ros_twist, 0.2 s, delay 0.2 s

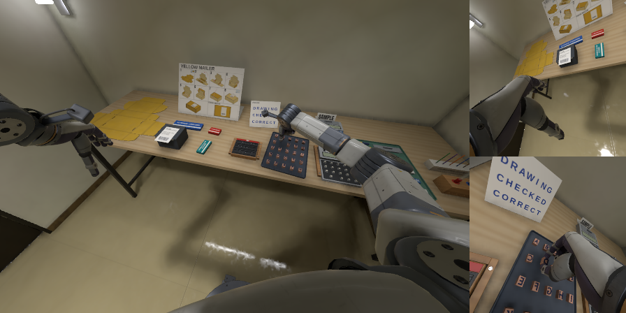R 672 -423 47, 0 0 -100, 74 -67 0, 4, tips 15 33 124, 16 61 125, 6 44 70, -10 40 62, -21 39 56. L 518 260 257, 0 0 -100, -100 0 0, 96, tips 15 12 123, 21 -106 124, 4 -106 125, -13 -107 122, -28 -104 102. Base. Camera 127 -21 573, 66 -18 -73, -26 -96 0

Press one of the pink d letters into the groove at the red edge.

right_twist: {linear: {x: 0.014, y: 0.194, z: 0.019}, angular: {x: 0.01, y: 0.03, z: 0.34}}
right_gripper: {position: 0.000}
right_thumb: {thumb_x: 0.000, thumb_y: 0.000, thumb_z: 0.000}
right_index: {index_x: 0.000, index_y: 0.000, index_z: 0.000}
right_middle: {middle_x: 0.000, middle_y: 0.000, middle_z: -0.005}
right_ring: {ring_x: 0.000, ring_y: 0.000, ring_z: 0.000}
right_little: {little_x: -0.003, little_y: 0.000, little_z: -0.009}
left_twist: {linear: {x: 0.000, y: 0.000, z: 0.000}, angular: {x: 0.00, y: 0.00, z: 0.00}}
left_gripper: {position: 0.096}
left_thumb: {thumb_x: 0.000, thumb_y: 0.000, thumb_z: 0.000}
left_index: {index_x: 0.000, index_y: 0.000, index_z: 0.000}
left_middle: {middle_x: 0.000, middle_y: 0.000, middle_z: 0.000}
left_ring: {ring_x: 0.000, ring_y: 0.000, ring_z: 0.000}
left_little: {little_x: 0.000, little_y: 0.000, little_z: 0.000}
cmd_vel: {linear: {x: 0.000, y: 0.000}, angular: {z: 0.00}}
